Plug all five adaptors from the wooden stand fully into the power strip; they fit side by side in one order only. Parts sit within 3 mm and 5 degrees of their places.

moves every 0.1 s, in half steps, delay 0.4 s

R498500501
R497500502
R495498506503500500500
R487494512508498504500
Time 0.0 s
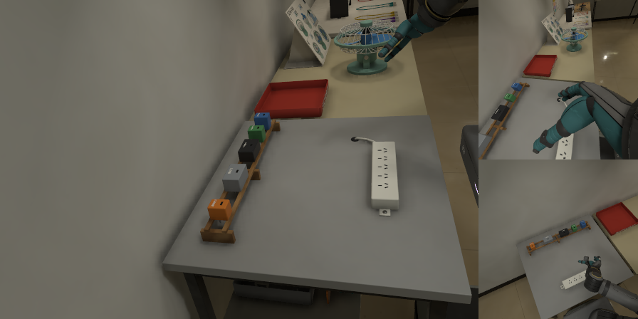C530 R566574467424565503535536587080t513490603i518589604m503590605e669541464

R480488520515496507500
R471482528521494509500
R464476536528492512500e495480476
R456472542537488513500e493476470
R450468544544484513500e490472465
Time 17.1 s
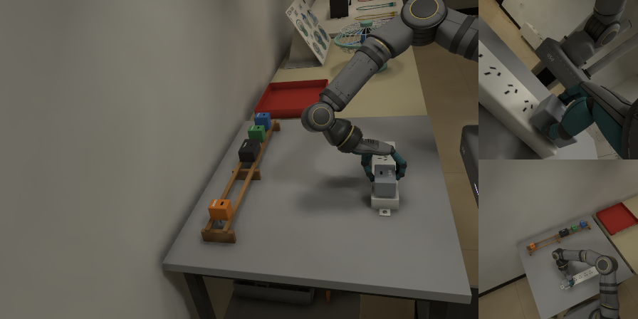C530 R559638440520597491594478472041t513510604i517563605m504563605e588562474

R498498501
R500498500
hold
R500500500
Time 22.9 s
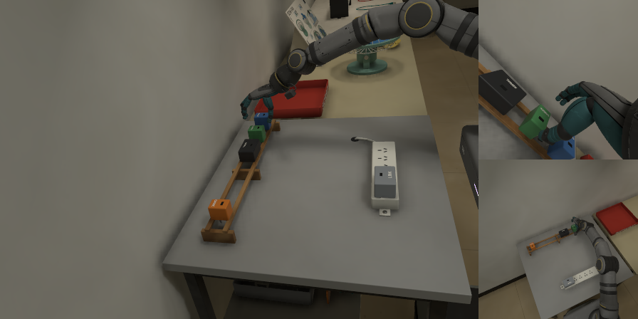C530 R488626518476597507407475527061t512502604i518576606m504576605e589561474

R498532501t500505500i500496500m500495500
Rt500505500i500496500m500495500
Rt500505500i500496500m500495500
Rt500505500i500496500m500495500
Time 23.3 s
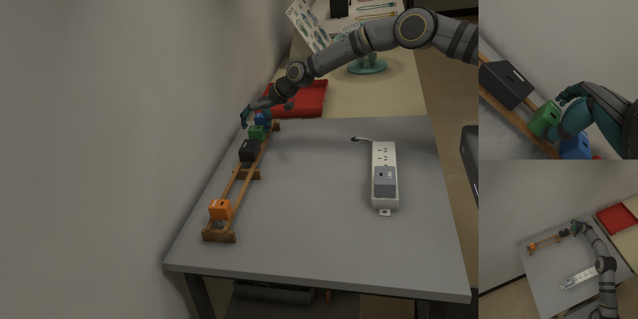C530 R486634518475597507407474527053t513507604i518574606m504572605e587568476

Rt500499500i500496500m499500500
Ri500496500
Rt500501500i500500499m500499500
Rt501508499i500497499m500496499
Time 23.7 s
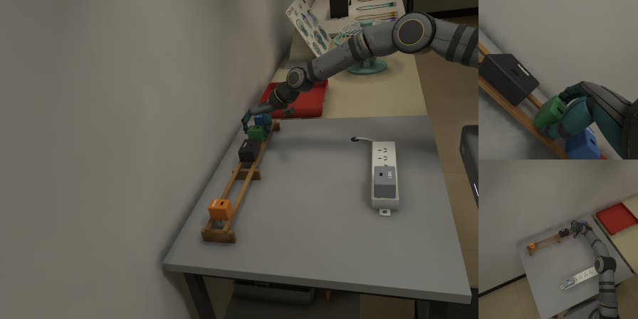C530 R486636519475597507407474527045t513510604i518568606m504568606e587569476

Rt501516498i500493499m500494499
Rt501519497i500489499m500493498
R500488500
R500468500t501518497i500488498m501492498
R510450493499492498500i499489499
R523442478498476494500t501519497m500493499
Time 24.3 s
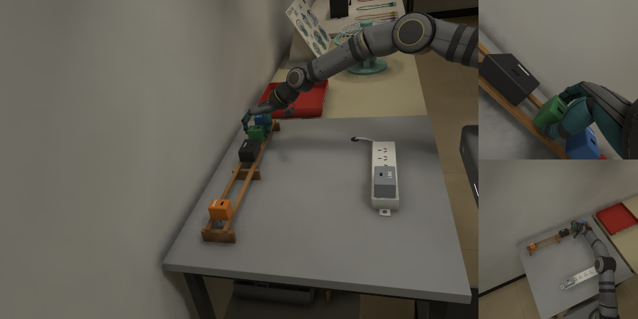C530 R486636518475597507407474527043t513512604i518567605m503567605e587569476

R545448460499456488500
R564460438498434484500
R577470426500420483500
R581476421501410487500
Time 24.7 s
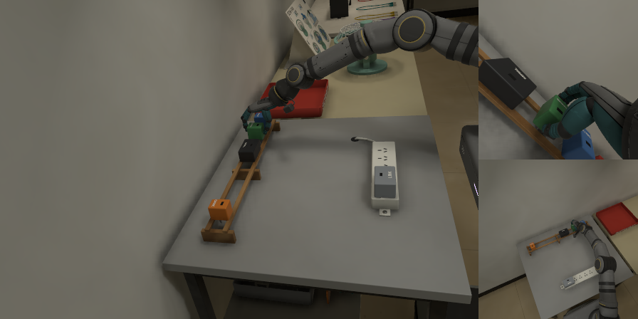C530 R487632518476597506406475525042t513511604i518566605m504566605e589565476

R582480423500406493500
R581482424498402497500
R579486425497402500500
R576488427495402504500
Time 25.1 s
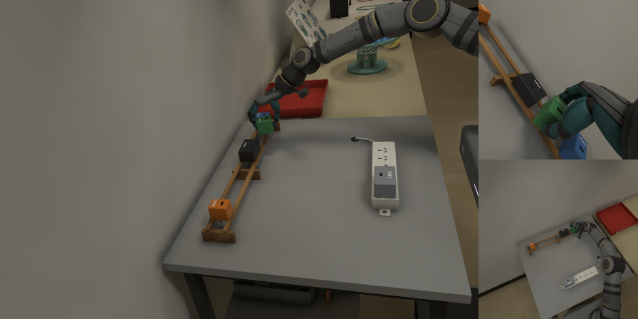C530 R497626508483599499402483491042t513512604i517566605m503566605e598559481

R575490430494404505500
R574492431492404503500
R572492432491404501500
R571494431491402501500
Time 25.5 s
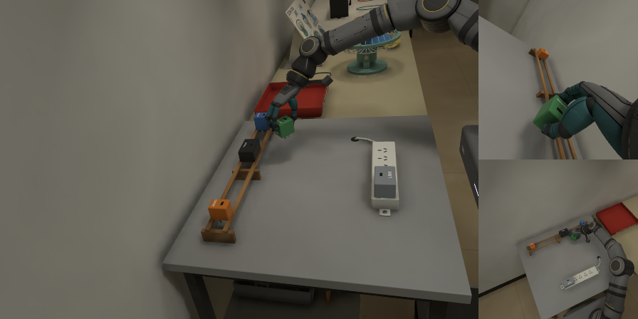C530 R510623495488599492420485442042t513512604i517566605m503566605e603560485

R569496432493404500500
R568498433492404499500
R566498434493404498500
R566498434493404498500
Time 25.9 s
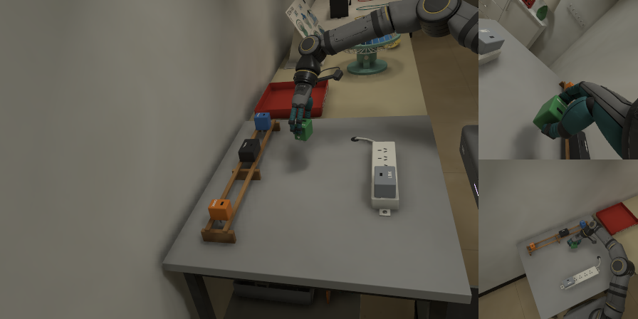C530 R522622484492598483461481410042t513512604i517566605m503566605e602563485

R566500434493402498500
R565500433495402496500e473496477
R566502434498402497500
R570502436498404497500
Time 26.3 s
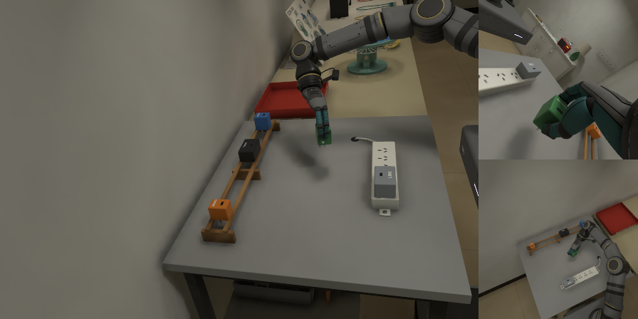C530 R533621473503598478512478403042t513512604i517566605m503566605e597564483

R581506441499406498500
R593512447501410502500
R593514457502422503500
R578514468502438503500
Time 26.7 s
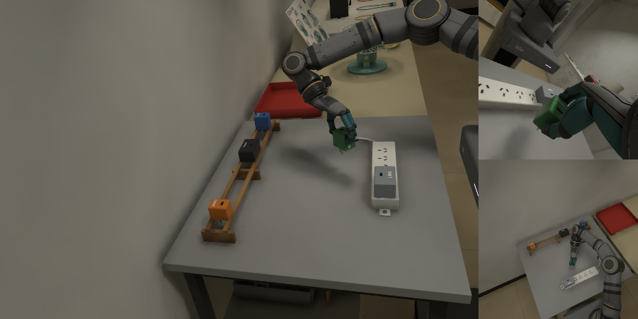C530 R544622462515597481560476424042t513512604i517566605m503566605e593562479

R555510480501458502500
Rt500519497i501489498
hold
hold
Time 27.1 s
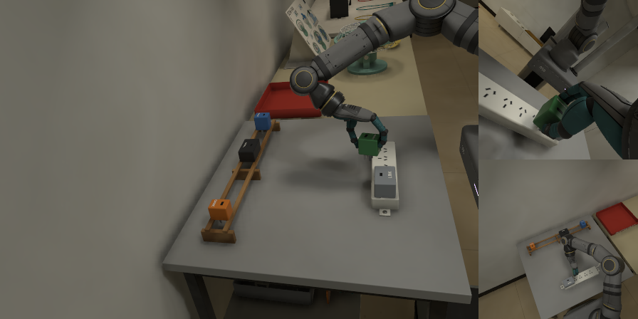C530 R558623454521597491589477460042t513512604i517566605m503566605e596555477

hold
hold
R498514497
R494528492503500500500
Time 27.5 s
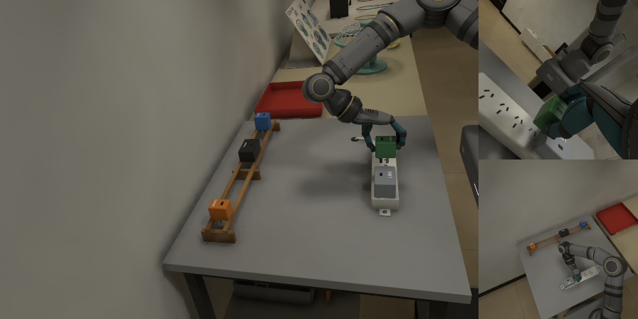C530 R563625452522597494593478472042t512512604i518566605m503566605e597554477

R495538489
R495538489504502502500
R497530492
R498522497
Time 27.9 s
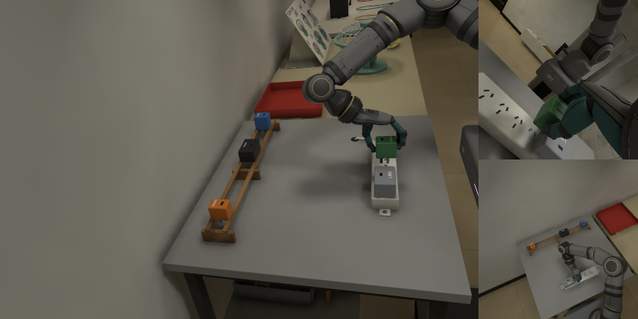C530 R563626452522597494593477472042t512511604i518566605m503566605e596555477

R499514498500500500500
R500512500
R500512500t502519497i499490499
R500510500
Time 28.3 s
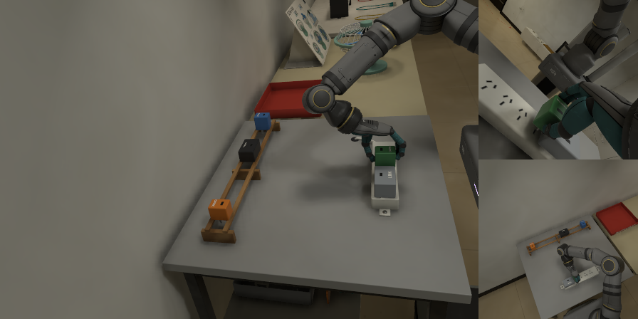C530 R562631450521598496593478471042t512511604i518566605m503566605e594557477

R500508500
hold
hold
hold
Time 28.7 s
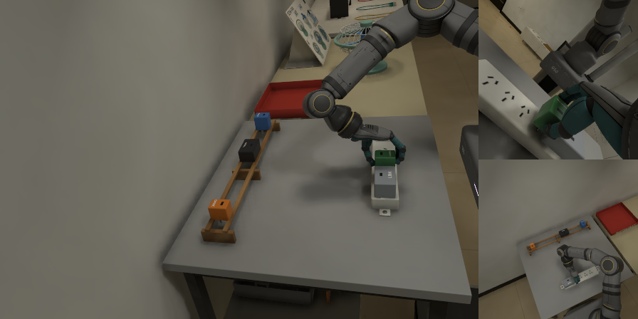C530 R562634450521598496593478471042t512511604i518566605m503566605e593558477

R500502500t503528493i499484497m500490498
R500506500t504533490i499480495m501488497
R500510500t504534490i499479495m501487497
R501514502
R501514502m500487497
R501516502
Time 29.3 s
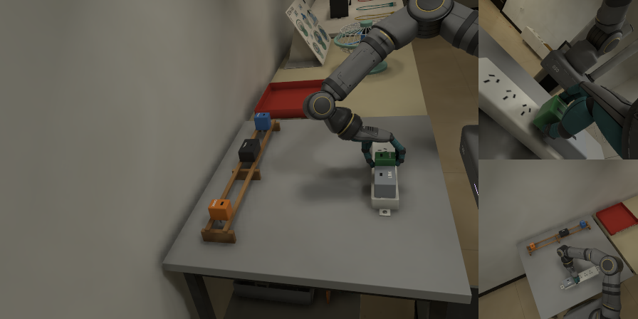C530 R562634450521598496593479471041t512512604i518566605m503566605e593559477

R502516499
R502518499
R502520499
R500522500
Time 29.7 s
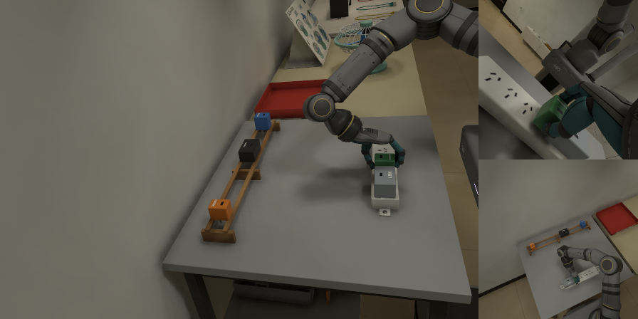C530 R562636450521598496593479472041t513512604i517566605m503566605e592560477

R502524499
R502524499
R503524500
R502526499
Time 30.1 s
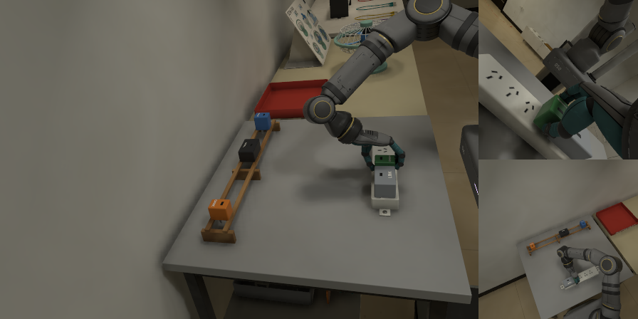C530 R562637450521598496594479472041t513512604i517566605m503566605e592560477

R498500501500500500500
R500498500
hold
hold
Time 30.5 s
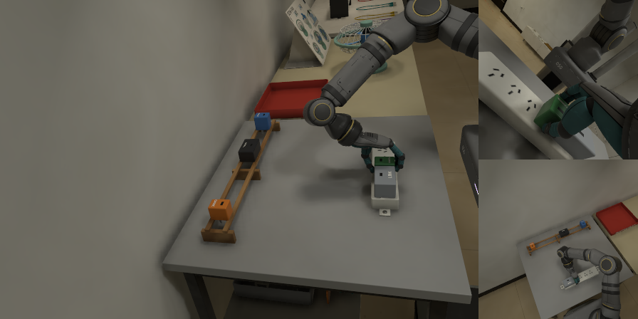C530 R562639450521598496594479472041t513513604i517566605m503566605e592561477

hold
hold
R503500500t502530492i500480496m500488497
Rt501514498i500491499m500494499
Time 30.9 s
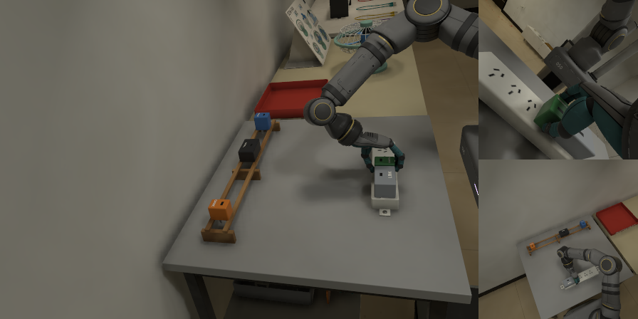C530 R562638450520598496594479472041t513513604i517566605m503566605e592561477

Rt500499500i500501500m500501500
R502500499
Rt500499500i500502500m500502500
Rt500499500i500502500m500502500
Rt500498500i500504500m500504500
Rt500491500i500509500m500509500
Rt500490500
R501486502t500494500i500504500m500504500
R498466501t500499500
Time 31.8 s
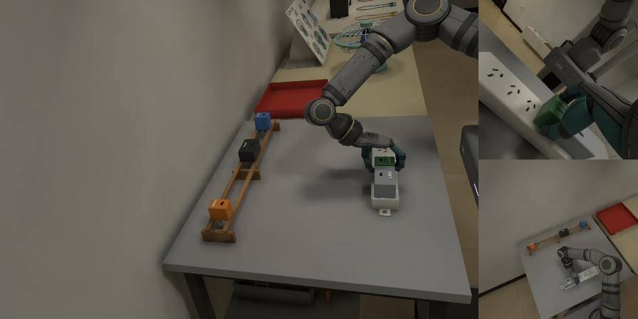C530 R562638450521598496594479471048t513509604i517569605m503569606e592561477

R493436500500502500500
R484412499500506500500t500501500
R470418497499528498500t500501500
R454440494497554500500
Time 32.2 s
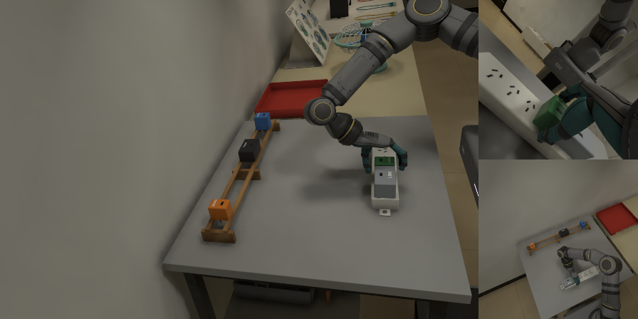C530 R562636450521598496594479472063t513501605i517576605m503576606e592559477

R437468492496576498500
R425484488494586499500
R419492487497590500500
R416494487501590502500
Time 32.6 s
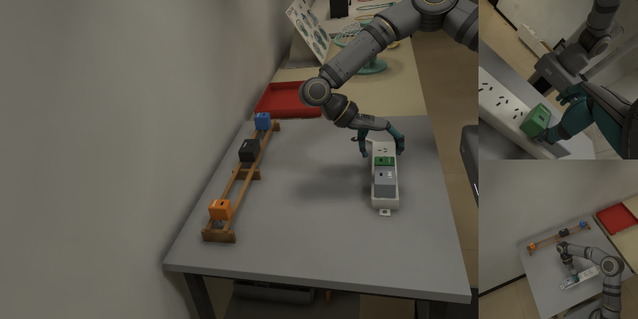C530 R558624449520598493589479460062t513502605i517576605m503576606e594555476

R415494485504592502500
R417494484505592504500
R414496484506592505500
R414496484508592504500
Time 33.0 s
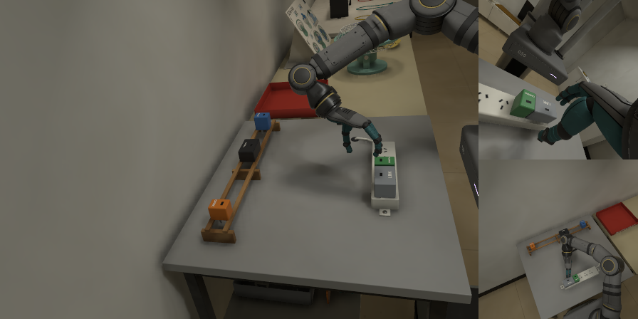C530 R545622447514598483560478423062t513502605i517576605m503576606e594557477

R411498483510592503500
R410498482510592500500
R410498482510592500500
R409498480512592499500
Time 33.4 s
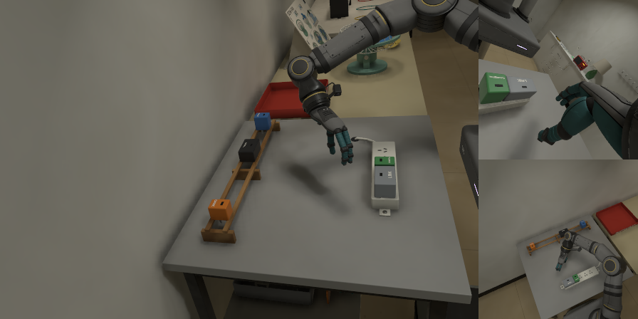C530 R531621444504598482515482403062t513502605i517576605m503576606e596555478

R406500480510592497500
R404502481509592496500
R401502480509592496500
R400504479509592496500
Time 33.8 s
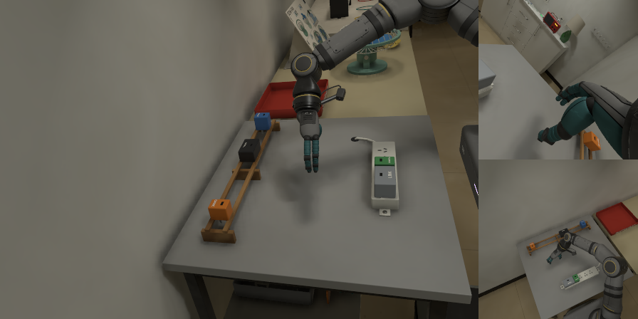C530 R516621441497599488465488407062t513502605i517576605m503576606e597550474

R397502478506592498500
R393502476502592503500
R390504479501592509500
R387504478501592514500
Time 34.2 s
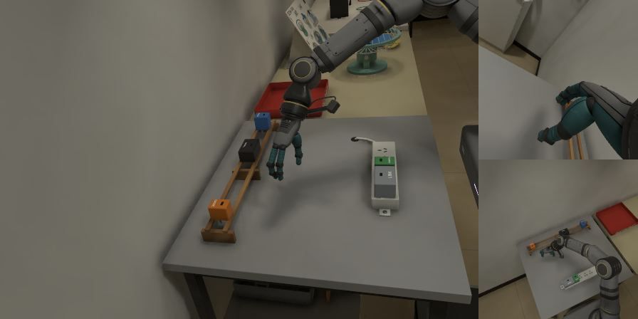C530 R500622438497600495423495436062t513502605i517576605m503576606e591545463

R386504477502586523500
R389502474504580532500
R404498474506564532500
R425494476507546530500
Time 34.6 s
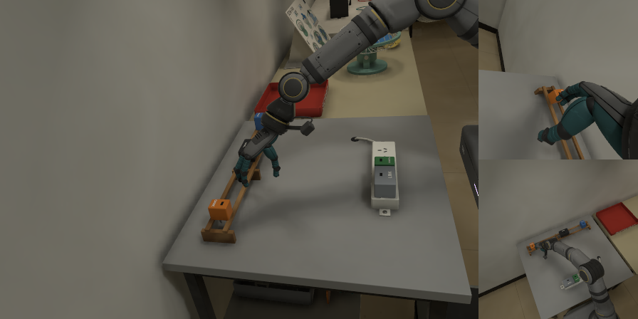C530 R483624435495600498402495483062t513502605i517576605m503576606e582545444

R451492481505528521500
hold
hold
hold
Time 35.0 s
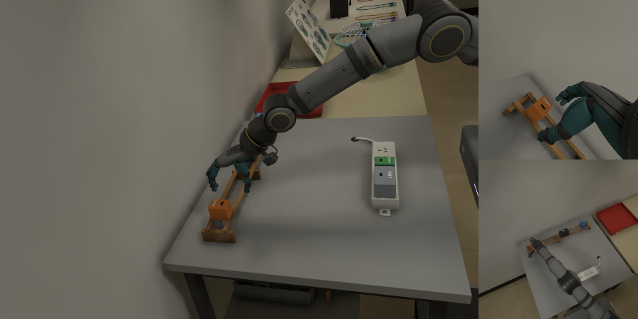C530 R466624432481598504404481522062t513502605i517576605m503576606e574556422

hold
hold
hold
hold
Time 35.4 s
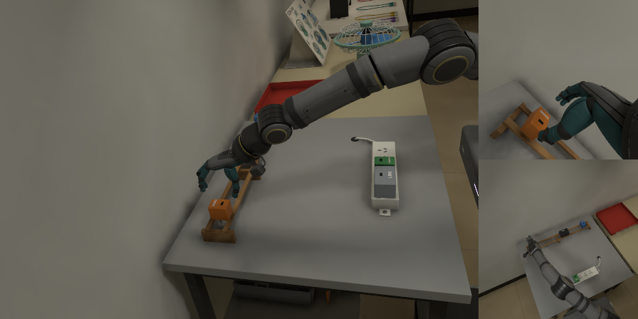C530 R463624431476597506407476527062t513502605i517576605m503576606e574560417

hold
R501498504
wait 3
R495516504
R491534504501500502500
R489550505
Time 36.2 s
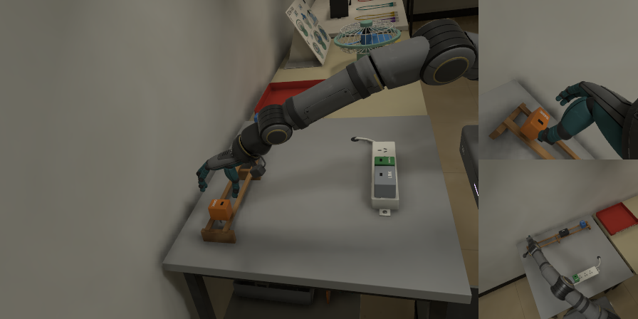C530 R463624431476597507407475527062t513502605i517576605m503576606e574560417

R491556504t500503500i500498500m500497500
R494552502500500503500t500505500i500496500m500495500
R497546502t500505500i500496500
R498530501t500505500i500496500m500495500
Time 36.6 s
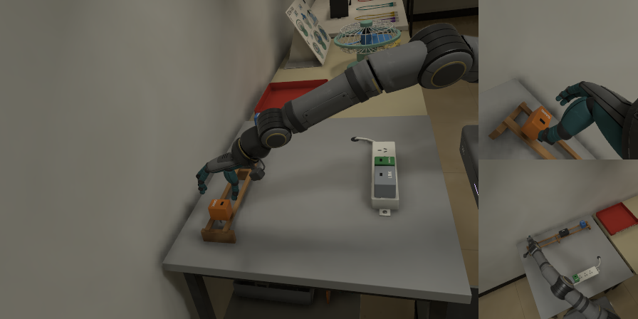C530 R462628432476597507407475527062t513502605i517576605m503576606e572564417

Rt500504500i500496500m500495500
R501506502t500504500i500496500m500495500
Rt500504500i500495500m500494500
Rt500499500i500495500m500499500
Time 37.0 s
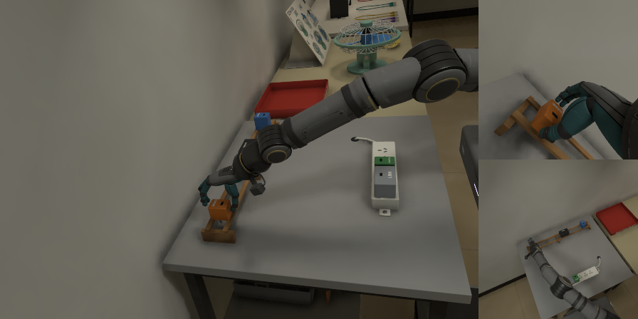C530 R461636432475597507407474527052t513507605i517572605m503571606e571569417

Rt500499500i500495500
Rt500505500i500498500m500498499
Rt500513499i500495499m500495499
Rt501520497i500491498m500493498
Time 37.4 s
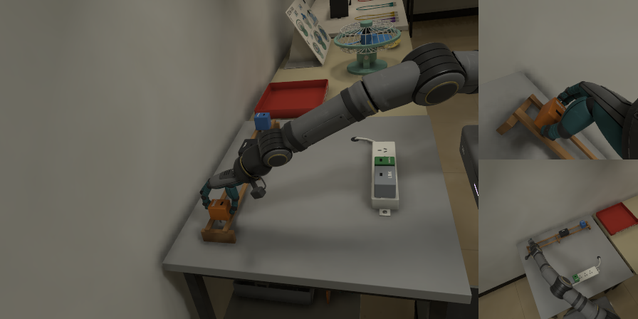C530 R461637432475596507407474527045t513509605i517567606m503567606e571569417

Rt501519497i500490498
R500488503t501519497i500489498m500492498
R500468503
R512450506499508498500t501519497
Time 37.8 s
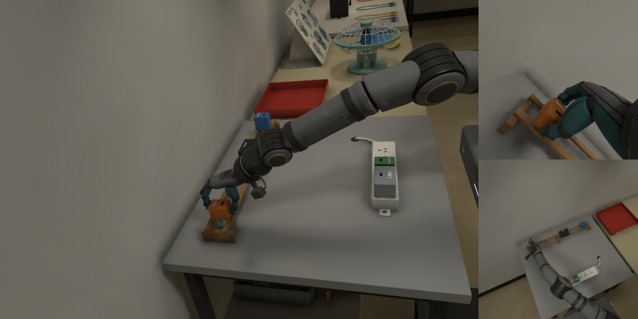C530 R461637432475597507407474527043t513510604i517566605m503566605e571569417

R532442514497522492500
R562446524493542488500
R592458537493564483500
R610468546491580484500
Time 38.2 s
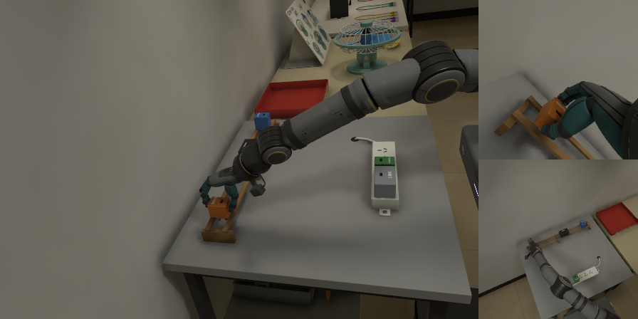C530 R461633432475597507407474528042t513511604i518565605m503566605e571567417

R617474548493592488500
R617476548496596495500
R613478546500598497500
R612482545504598499500
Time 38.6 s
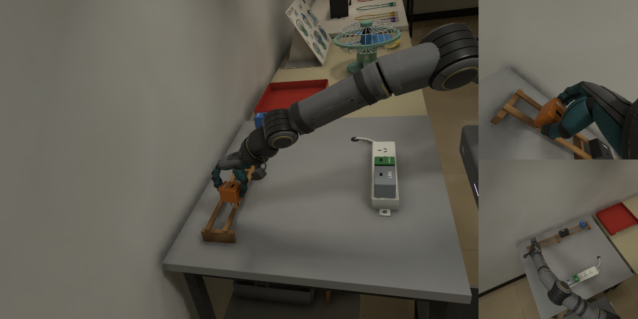C530 R474626437485599509418483554042t513511605i518565605m503566605e577559408

R609486544506598501500
R607488541507598500500
R604490540509598499500
R601490540509596499500
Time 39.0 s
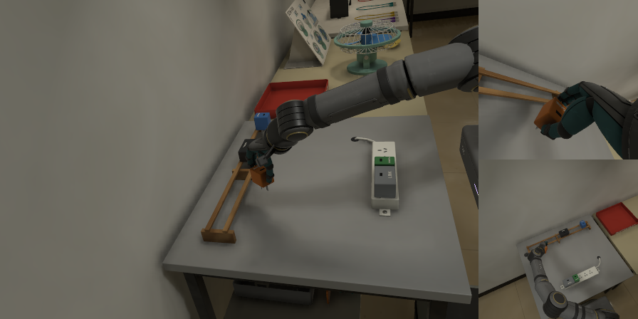C530 R493623444494599512457486589042t513511605i518565605m503566605e583559397

R601492540509596499500
R600494541508596497500
R600496541506598495500
R597496541505598494500
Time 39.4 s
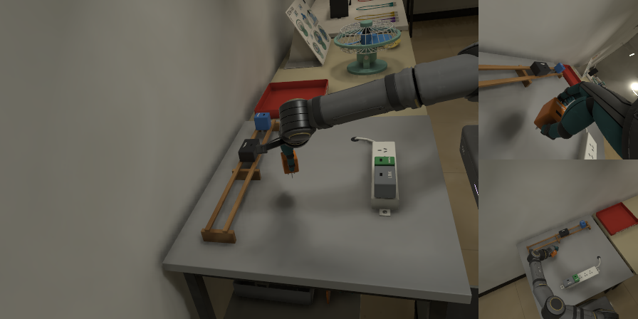C530 R510622450501598518508482598042t513511605i518565605m503566605e583563395

R597498541505598494500
R595498542504596495500
R595500542504596495500
R597500538501596494500e474506549
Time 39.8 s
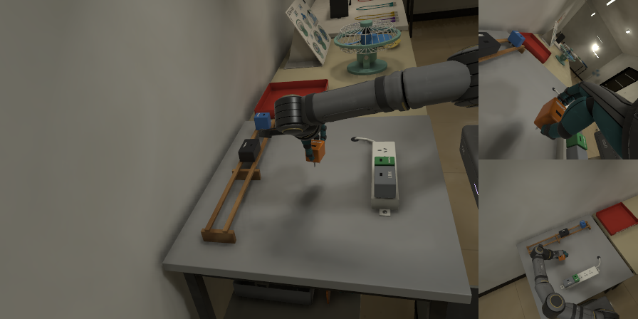C530 R526621457512598517557479579042t513511605i518565605m503566605e580565398

R600504531499598496500
R602510517499596498500
R607516501500592503500
R599518487500578503500e507470510
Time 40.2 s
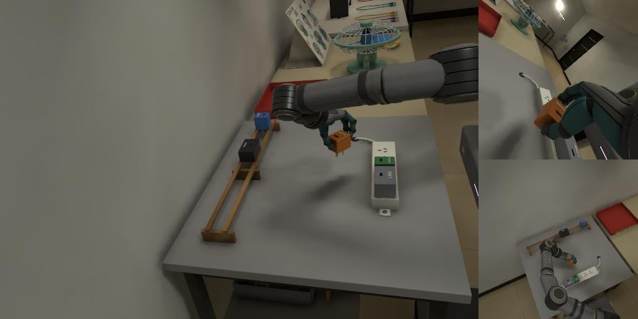C530 R542621463522597510589476539042t513511605i518565605m503566605e575566406

R581516483500562503500e512464506
R555512487501540502500
R530508493500522500500
hold
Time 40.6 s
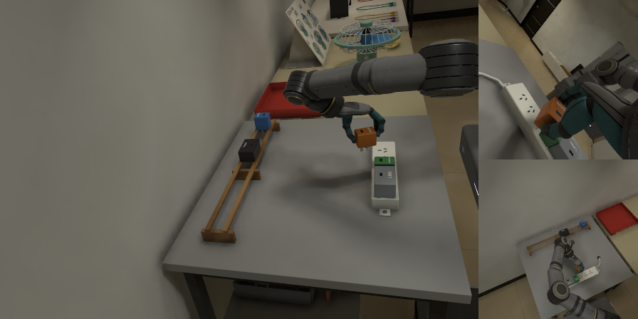C530 R559623463523597498597477490042t513511605i518565605m503566605e574564410

hold
hold
hold
R500514497
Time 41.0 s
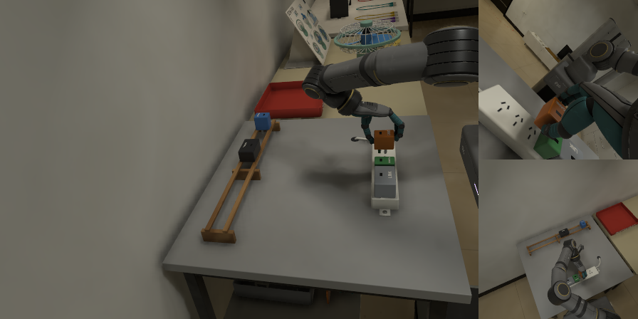C530 R565625461522597494594478473042t513511605i518565605m503566605e576560410

R498528494
R497538490
R497538490
R497532492
R498522497
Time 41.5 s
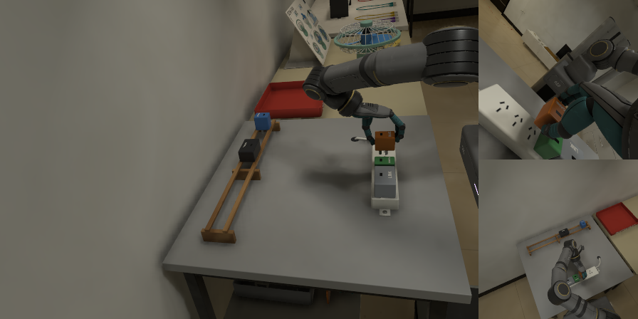C530 R565627461522597494593477473042t513511605i518565605m503566605e575561410

R499516498
R500512500
R501512502
R501510502
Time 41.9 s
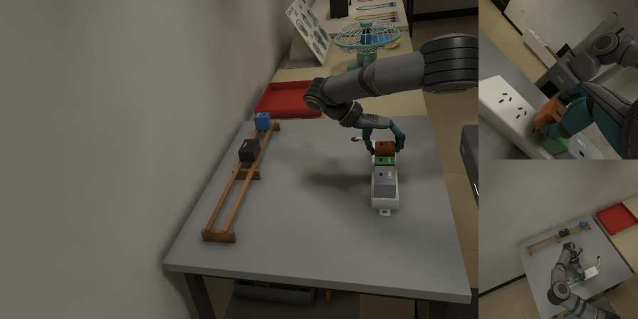C530 R565632459522597494593477473042t513511605i518565605m503566605e574564410

R501508502
hold
hold
hold
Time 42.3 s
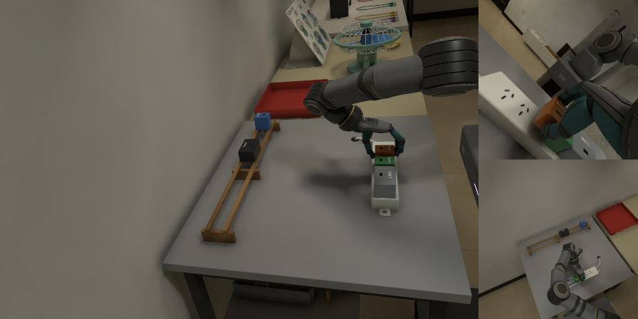C530 R565634459522597494594477473042t513511605i518565605m503565605e574565410

R501502502t502528493i499484497m501490498
R501506502t503533491i499481496m501488498
R501510502t503534490i499480495m501487497
R501514502t503534490
R501516502
R501516502
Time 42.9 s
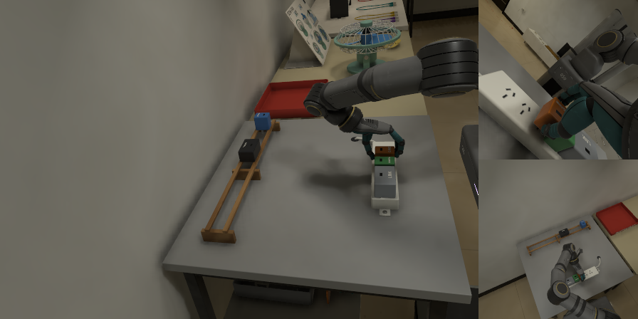C530 R565635459522597494594478473041t513511604i517565605m503565605e574565410

R503516500
R503518500
R502520499
R500522500
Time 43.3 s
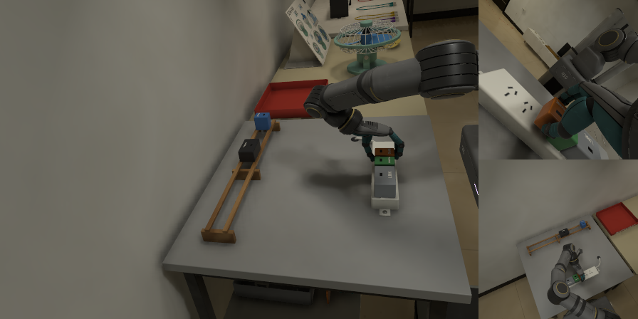C530 R565637459522597494594478473041t513511604i517565605m504565605e573566410

R503524500
R503524500
R503524500
R503526500
